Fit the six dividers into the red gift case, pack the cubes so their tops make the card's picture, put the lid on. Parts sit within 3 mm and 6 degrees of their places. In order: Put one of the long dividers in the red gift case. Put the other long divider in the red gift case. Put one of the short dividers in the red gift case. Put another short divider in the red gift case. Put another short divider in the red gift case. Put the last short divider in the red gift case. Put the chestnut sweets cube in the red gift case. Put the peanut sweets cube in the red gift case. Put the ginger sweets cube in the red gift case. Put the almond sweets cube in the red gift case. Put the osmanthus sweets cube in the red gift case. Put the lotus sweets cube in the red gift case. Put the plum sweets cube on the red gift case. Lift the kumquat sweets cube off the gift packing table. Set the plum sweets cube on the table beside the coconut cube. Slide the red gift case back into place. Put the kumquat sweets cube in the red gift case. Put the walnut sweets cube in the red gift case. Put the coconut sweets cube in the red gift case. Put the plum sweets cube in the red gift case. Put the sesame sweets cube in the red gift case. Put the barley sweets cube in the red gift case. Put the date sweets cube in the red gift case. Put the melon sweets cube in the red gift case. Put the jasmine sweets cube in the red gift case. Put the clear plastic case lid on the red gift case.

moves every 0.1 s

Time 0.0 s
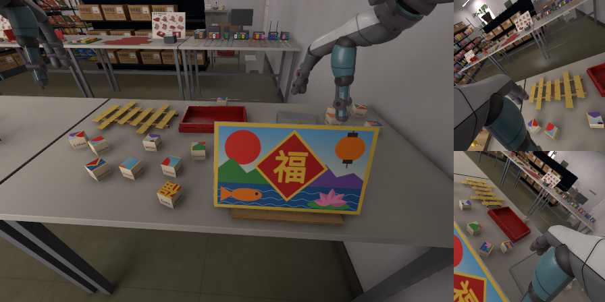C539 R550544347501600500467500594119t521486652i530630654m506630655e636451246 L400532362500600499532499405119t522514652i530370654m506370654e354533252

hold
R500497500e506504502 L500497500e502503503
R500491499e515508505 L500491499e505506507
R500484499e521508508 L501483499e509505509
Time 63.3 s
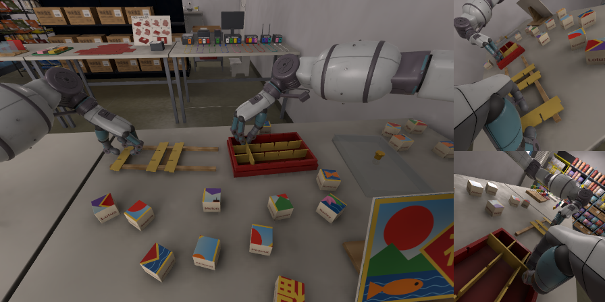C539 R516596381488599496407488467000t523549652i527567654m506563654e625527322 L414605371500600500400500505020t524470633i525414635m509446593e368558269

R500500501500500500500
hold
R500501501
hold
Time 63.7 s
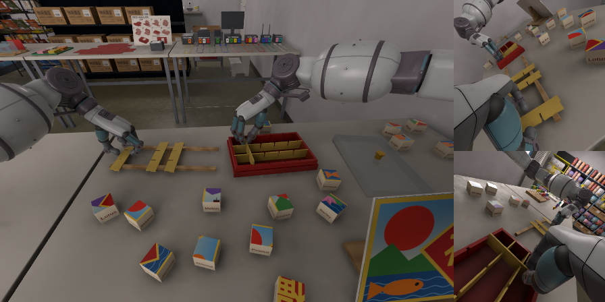C539 R516595381488599495407488467000t523549652i526567654m506563654e625527322 L414605371500600500400500505020t524470633i525414635m509446593e368558269

hold
Rt495529486
hold
R500502500503499501500
R501503499505497502500
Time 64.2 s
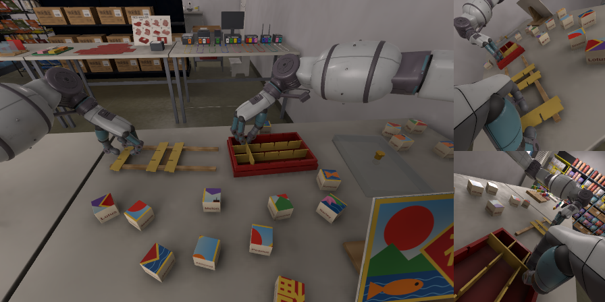C539 R516596381488599497407488466000t523549652i526567654m506563654e625527322 L414605371500600500400500505020t524470633i525414635m509446593e368558269

R501504499505497502500
R501505499
hold
R500505500
hold
Rt494528486m501490494
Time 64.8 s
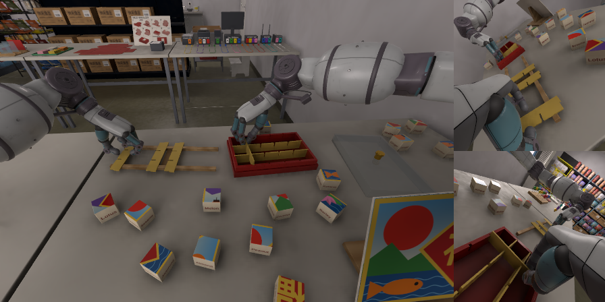C539 R516596381486599500408487464000t522549652i526567654m506563654e626527321 L414605371500600500400500505020t524470633i525414635m509446593e368558269

hold
hold
L500501501
L500502502
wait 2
Rt493528487i502477490
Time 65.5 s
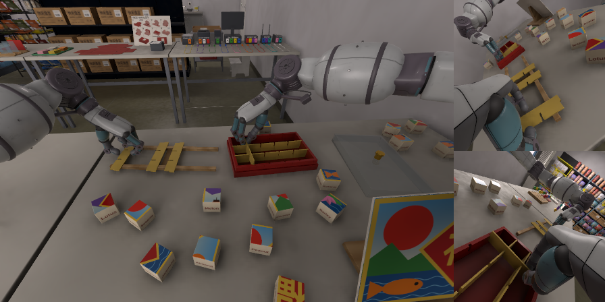C539 R516596381486599500408487464000t522549652i526567654m506563654e626527321 L414606372500600500400500505020t524470633i525414635m509446593e368559270

hold
hold
R501502500t495517493i497486494m500494497 Lt500497500i500503500
R501500500t498503499i497496499m500499500 Lt500495500i501505500
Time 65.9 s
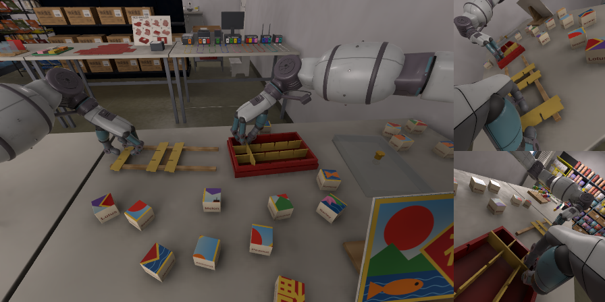C539 R516596381486599500408487464000t524549652i533568655m506563654e627527321 L414606372500600500400500505019t524470633i525414635m509446593e368559270

R500500500t499500500i498500500m500501500
Rt499500500i499501500 Li501505500
Rt499500499m500501499 Li500504501
Rt499499499i499501499 Lt500503500i499500500
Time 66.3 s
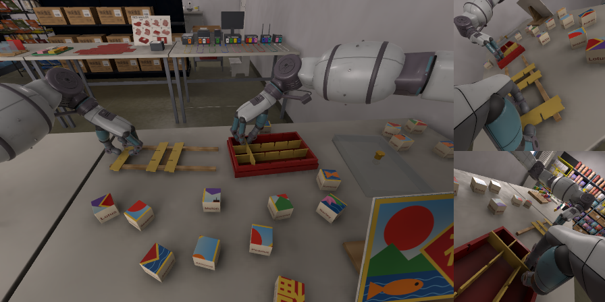C539 R516596381486599500408487463000t524547652i530570655m506565654e626527321 L414605372500600500400500505013t524466634i526419636m509446593e368558269

Rt499496499i500504499m500504500 Lt500500499i500501499m500500499
R500498500t498491500i500509499m500511500 L499499500t500498498i500502498m500500496
R500489500t498487502i500511500m500514501 L499490500t500495498i501505498
R500479500500501499500t499491501m500511500 L501478500i501506499m500500496
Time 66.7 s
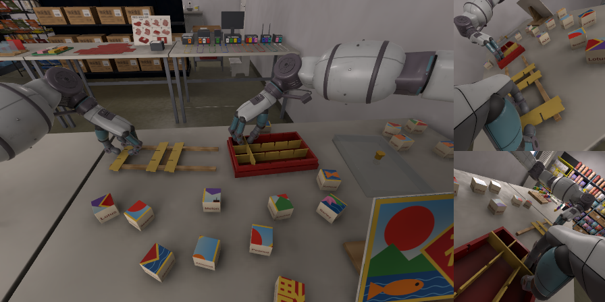C539 R516594381486599500408488463018t522538652i530578654m506575654e627526320 L414604371500600499400500505013t524466633i526420635m509446590e368558269

R500469499497506497500t499496501m500506500 L505467499500499500500t500495498i501507498m500500496
R501466498494512494500 L511464497501496499500m500500496e495486497
R502471498490519491500 L527467495503489497500m500500496e487490486
R503478497487524489500 L544474492506481495500m500500496
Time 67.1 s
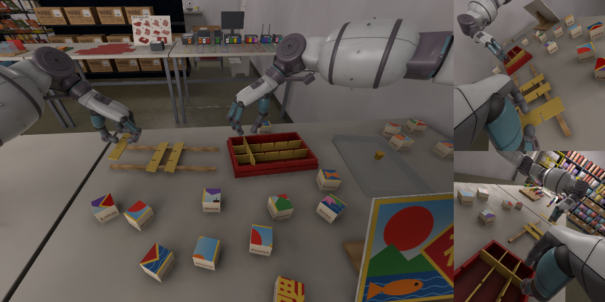C539 R517583381492600496404491474027t521534653i530582654m506581654e627519319 L417593371500600501400500501013t524466633i526420636m509446585e366553268

R503484497485527487500 L556482490507477494500
R503484498485528487500 L561485489508475493500m500500496
R503486498486528487500 L564486488509474492500e485503479
R505487497486528487500 L563486488509474492500e488497484
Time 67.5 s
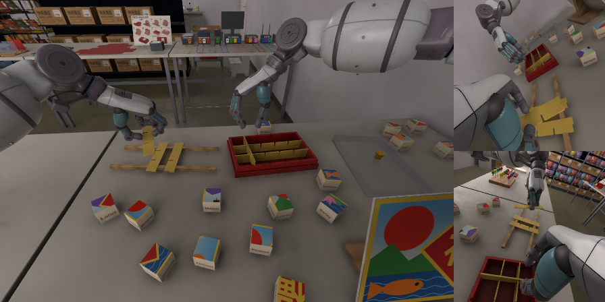C539 R519576378505596473402510517027t521534653i530582654m506581654e625510318 L443584367506599513407510465013t524466633i526420636m509446580e359554259

R505486497486527487500 L562486488509476492500t500495498m500498499e493496491
R505487498486526487500 L560486489509477492500e499497499
R504488498487525488500 L559488490508477493500e505498508
R504489498487524488500 L558488490508477493500
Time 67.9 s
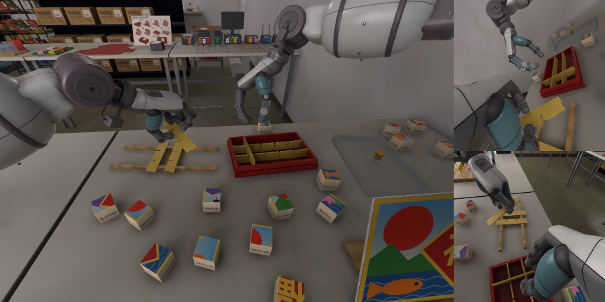C539 R521570376508588452418533546027t521534653i530582654m506581654e622501317 L466579364508596526425523438014t524466634i526420636m509444579e359552259

R506488498487525488500 L559489489508477493500
R506488498486526487500e491484499 L562487489509476493500
R506487497486527487500 L563487490509475494500
R507488497486527487500 L563486491509475494500
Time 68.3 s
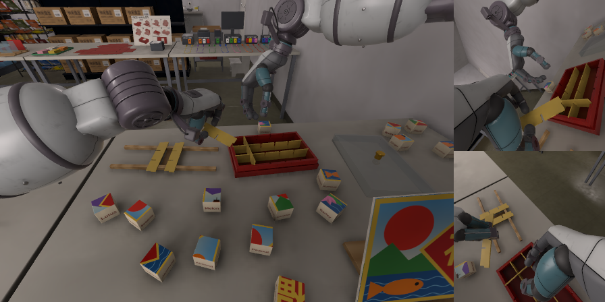C539 R523565374502575434446556563027t521534653i530582654m506581654e619494317 L490573360505592538451536420014t524466634i526420636m509444579e371558273

R508487498486528487500 L555488492508478495500
R508487497485528486500 L542490493507484496500e547508535
R506488494486526487500 L525494495504490498500
R504492490487524488500 L510498498502495499500
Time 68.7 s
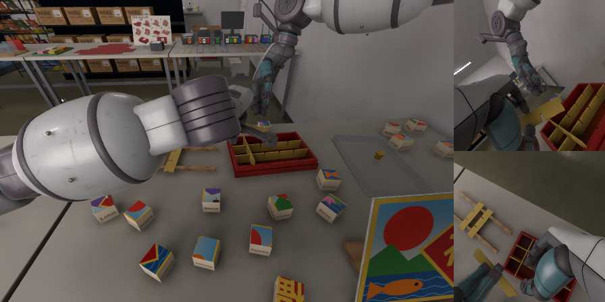C539 R525559372486561422483576563027t521534653i530582654m506581654e615487315 L507569357501588547474546415014t524466634i526420636m509444579e389562287

R502498486489519490500
R499505482493512494500
R497508484497505497500 L500500500
hold
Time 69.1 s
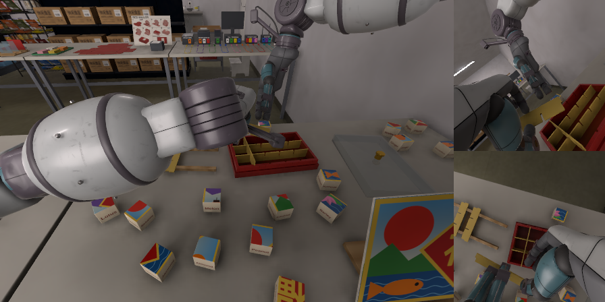C539 R525560366476555420502583556027t521534653i530582654m506581654e616485313 L508569357501588548475546415014t524466634i526420636m509444579e390562287

hold
R500500501500500500500
hold
R499501499t500502500i500499500m500499500
